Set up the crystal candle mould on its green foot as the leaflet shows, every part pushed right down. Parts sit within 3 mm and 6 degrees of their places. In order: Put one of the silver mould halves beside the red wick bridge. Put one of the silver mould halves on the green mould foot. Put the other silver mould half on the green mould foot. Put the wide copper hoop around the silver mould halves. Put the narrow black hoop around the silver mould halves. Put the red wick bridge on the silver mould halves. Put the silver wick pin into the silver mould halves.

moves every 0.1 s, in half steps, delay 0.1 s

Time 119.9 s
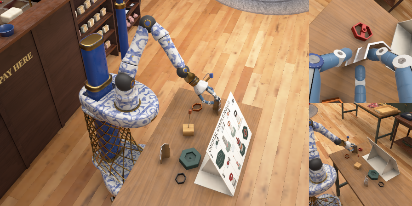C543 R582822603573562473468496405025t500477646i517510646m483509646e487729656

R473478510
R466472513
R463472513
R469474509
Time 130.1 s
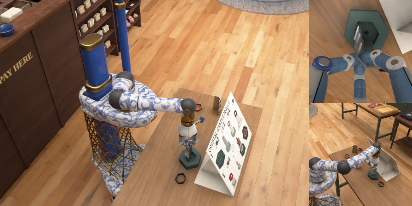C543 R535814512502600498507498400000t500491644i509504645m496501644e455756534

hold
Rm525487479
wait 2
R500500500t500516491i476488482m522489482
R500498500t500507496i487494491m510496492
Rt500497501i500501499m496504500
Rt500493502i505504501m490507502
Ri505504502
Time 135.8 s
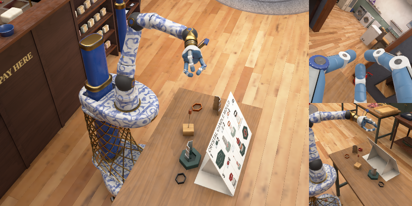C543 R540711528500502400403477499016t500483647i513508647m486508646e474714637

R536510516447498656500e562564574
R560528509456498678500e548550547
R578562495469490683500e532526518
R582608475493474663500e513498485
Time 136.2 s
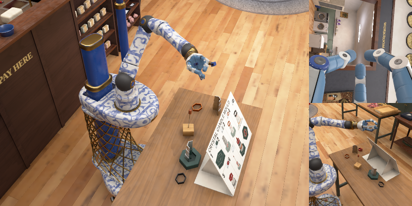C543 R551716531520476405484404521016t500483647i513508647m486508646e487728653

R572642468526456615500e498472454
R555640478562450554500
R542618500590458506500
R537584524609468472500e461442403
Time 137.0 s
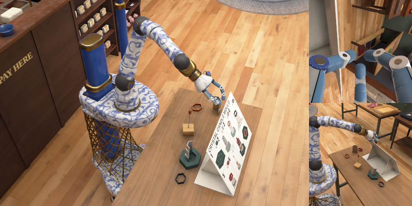C543 R573759535571561465531428439016t500483647i513508647m486508646e481714625

R497496518524476515500e485490435
R489492509512478518500e487494446
R482486504506480516500e486496455
R476480500501482516500e484498461
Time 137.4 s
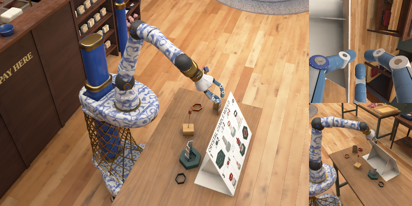C543 R571760539566574488549444433016t500483647i513508647m486508646e478711610

R471474496498484516500e483498468
R466468493497486515500e483496473
R463464490495490514500e479496478
R458462490494494515500e478498482
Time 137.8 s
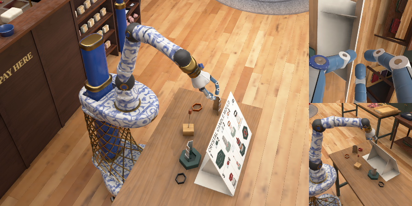C543 R564755538558581493562450440016t500483647i513508647m486508646e473710603

R457460488492494514500e481498486
R457462488492496514500e483496490
R453468490494500515500e483498493
R448476490494504518500e486498495
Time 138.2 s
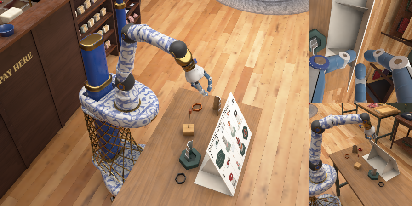C543 R554747535549587490569454444016t500483647i513508647m486508646e469709600

R444488489499506522500e492500494
R441502492504510525500e496500492
R439514493507512527500e499502492
R436520493510514527500e500502490
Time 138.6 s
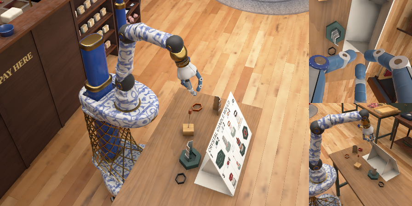C543 R540746533534593488572466440016t500483647i513508647m486508646e466709599

R436524496512516528500e502502487
R440524498512516528500
R447522499511516525500
R456520500511514523500
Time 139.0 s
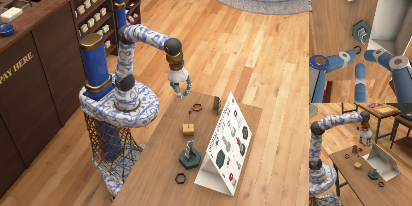C543 R526751533514599494569486429016t500483647i513508647m486508646e465709597

R463516500509510519500
R472510502508508513500
R482504502506506509500
R490502500
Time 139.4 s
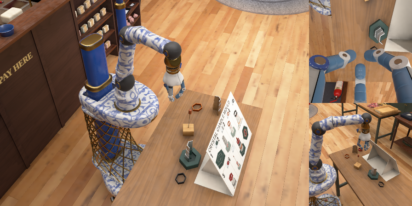C543 R518754533502600499564499424016t500483647i513508647m486508646e466710596

hold
hold
hold
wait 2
R515510513t500496500i505503500m496503500
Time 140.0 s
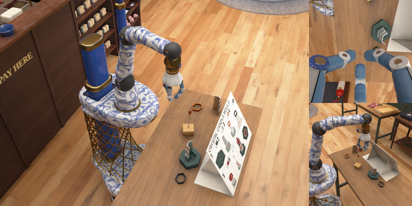C543 R517754533500600500564500423016t500483647i513508647m486508646e467710595

R531522529500496500500
R549534548500486500500m497502500
R563544563500476500500
R573552570500468500500t500499500
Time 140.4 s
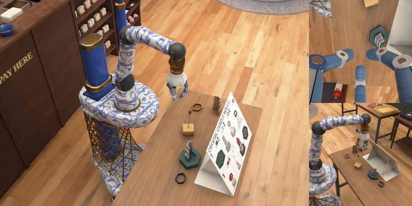C543 R524759539500600500568500427025t500480647i518510647m482510646e467710597

R578554573500462500500
R580556577500458500500e521506495
R580556577501454498500
R579556575501452498500
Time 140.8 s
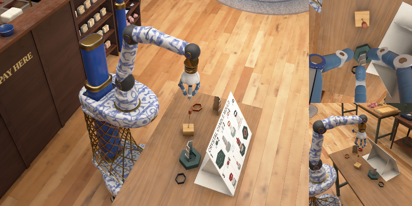C543 R541771555499600500585501448026t500479647i518510647m482510647e471710598

R578556576501450498500
R578556576501450498500
R579556575501450498500
R581556576501452498500
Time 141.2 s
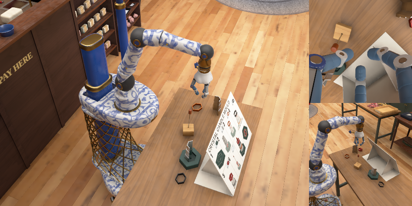C543 R559783572499600500599501483026t500479647i518510647m482510647e481714596

R581556576501454498500
R578556573501458498500
R574556568501464496500
R564556558501472496500
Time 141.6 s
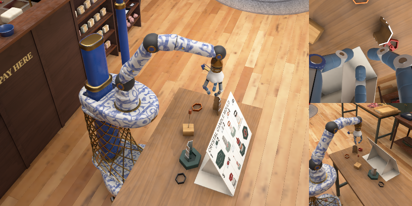C543 R577796589498600500598502518026t500479647i518510647m482510647e497721595

R547554544501480498500
R528544525501488498500
R515534511500494497500
R505518504
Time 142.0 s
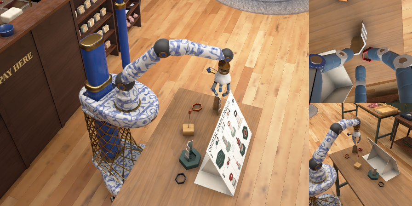C543 R588808599499600500594501534026t500479647i518510647m482510647e508729596

hold
hold
hold
R500508500500502500500
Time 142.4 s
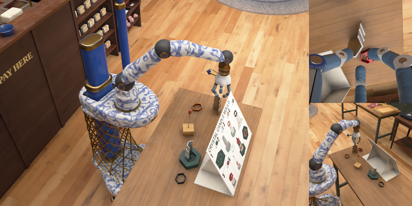C543 R588810599500600500594500535026t500479647i518510647m482510647e508730596

R500518500
R500526500
R498528499500502500500t500503500i497498500m502499500
R498526499t500505500i495497500m504498500
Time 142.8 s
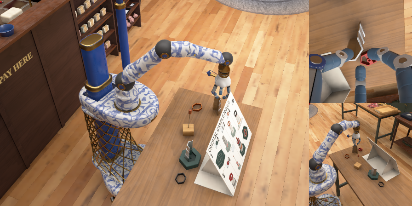C543 R588814599500600500594500534026t500479647i518510647m482510647e509730596

R498520499t500505500
R500510500t500505500i496498500m504497500
Rt500504499i495497498m504497498
Rt500510495i487492493m513493493
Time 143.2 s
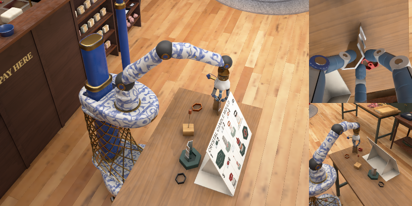C543 R588819599500600500594500534016t500484647i514508647m486508647e510731595

Rt500503500i497498500m503498500
Rt500498501i503502501
Rt500497501i505502502m499500503
Rm502498501
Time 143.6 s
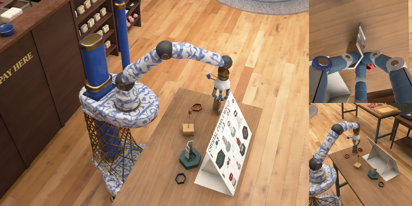C543 R588818599500600500594500534006t500488646i509505645m491506645e510731595

Rm503498501
Rm504497500
Rt500501500i499500500m502499499
Rt500510495i488493493m513493491
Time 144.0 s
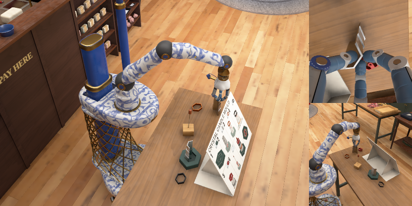C543 R588818599500600500594500534008t500486646i512506646m493504647e510731595

Rt500519490i477487484m522487482
Rt500522486i474485479m526484477
hold
Ri476487481
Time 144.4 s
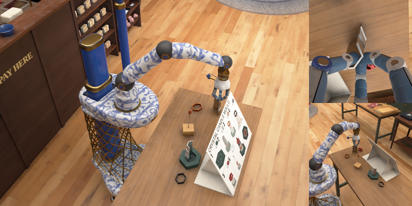C543 R588819599500600500594500534000t500489645i507503644m497503644e510731595

Rt500520488
hold
hold
R494478491
R486458478500502500500
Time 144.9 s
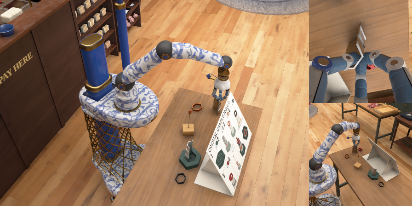C543 R588819599500600500594500534000t500490645i507503644m497503644e510731595

R465456445500508500500
R446464414499514502500
R436474394500522500500
R433484388500526500500
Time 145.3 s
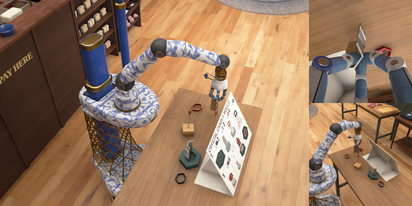C543 R581810588500600499596500528000t500490645i507503644m497503644e502725592

R435486384499528502500
R441486381499530502500
R450488378500532503500
R456488372500532503500
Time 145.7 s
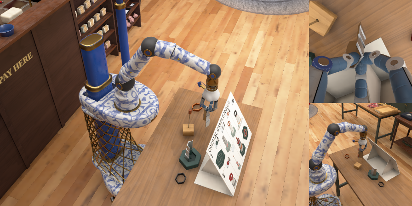C543 R567807562500600500600500507000t500490645i507503644m497503644e491720587

R466488372499532502500
R470488370497532500500
R474490368498528499500
R475494374500524500500
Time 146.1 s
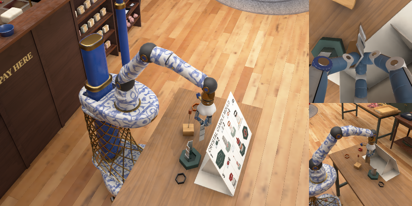C543 R558804534499600500598501482000t500490645i507503644m497503644e491724577

R470504392499520502500
R465514418497516500500
R465520453
R470520483498504499500
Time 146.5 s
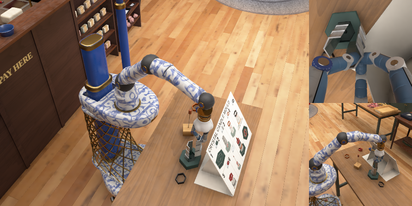C543 R551805510499600500594501467000t500490645i507503644m497503644e492732566

R482512497
hold
hold
hold
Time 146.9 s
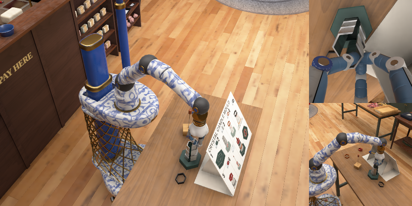C543 R546808507499600500594501465000t500490645i507503644m497503644e490731565

R496502505
R493506507
R491506506
R492506504499502502500
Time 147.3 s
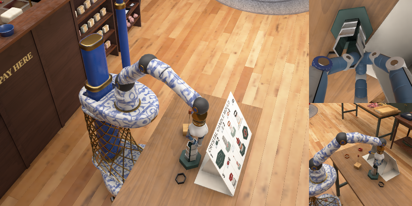C543 R546809508499600499594501465000t500490645i507503644m497503644e490730566

R495506504
R499506502
R500508500
R500512500
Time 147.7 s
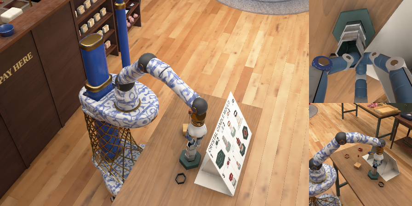C543 R545811509498600499593501464000t500490645i507503644m497503644e489729566

R499512502
R497514500
R498512499
R500510500
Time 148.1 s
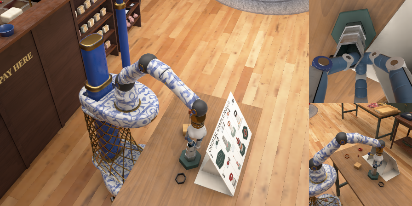C543 R544814509498600499593501464000t500490645i507503644m497503644e490730566

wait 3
R500502500t500510495i487493492m513492491
R500500500t500501500i499500500m501500500
Rt500499500i501500500m499500500
R500500500t500499499i501500499m499501499
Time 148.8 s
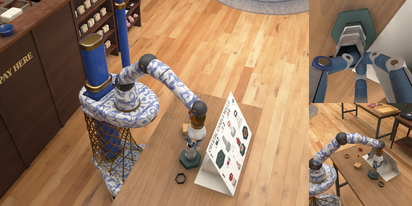C543 R544815509499600499593501464000t500489645i508504644m496503645e490730566

Rt500498499i501500499m499500499
Ri500500499
R500496500t500498500i501500500m498501500
R500476500t500492501i507504501m487507501
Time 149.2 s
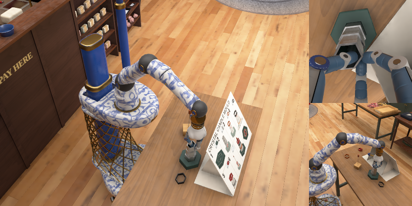C543 R544815509498600499593501464005t500486645i510505644m495505645e490730566

R502454504t500485501i513508502m478511501
R506430522500502500500t500481501i517511502m478511501
R514416542500504500500t500481501i518511502m481510501
R524430576502506501500t500484501i517510501m486508501
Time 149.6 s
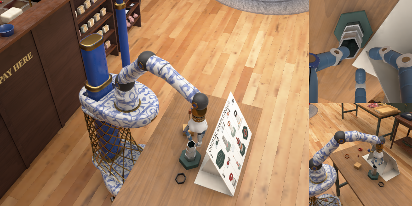C543 R546803512499600499593501463042t500469646i523513646m474515646e489728568

R534456603502510501500t500491500
R537480616500512500500m495503500
R537492623502512501500
R533498625503512500500
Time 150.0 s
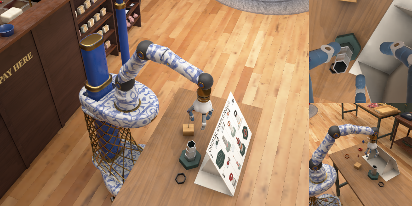C543 R553794535499600498590500456069t500457646i537521647m463521647e487721580

R526500625503514500500
R519498624502516501500
R510500626502516501500
R502500627501514498500
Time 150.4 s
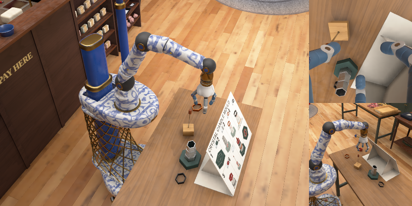C543 R559794563499600499584501446070t500457646i537521647m463522646e485716592

R496500628501514498500
R490508626502514501500
R491522622502514501500
R492550603503514500500
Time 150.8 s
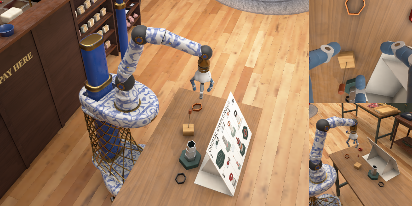C543 R559795591499600499578500437070t500457646i537521647m463522646e481713601

R494580584503514500500
R495602551502512501500
R497614525501510498500
R498604506501508498500
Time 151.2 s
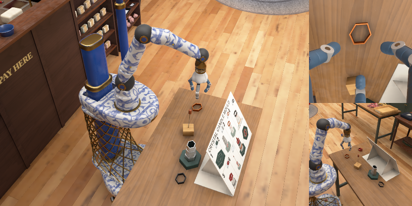C543 R558815607499600499571500430070t500457646i537521647m463522646e484714605

R498588499501506498500
R500566497
R500542497
R500520500
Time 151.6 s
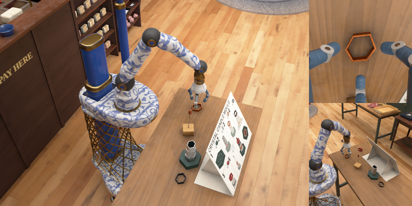C543 R558832607499600500568500427070t500457646i537521647m463522646e493718604

hold
hold
hold
R501508498
R501516498
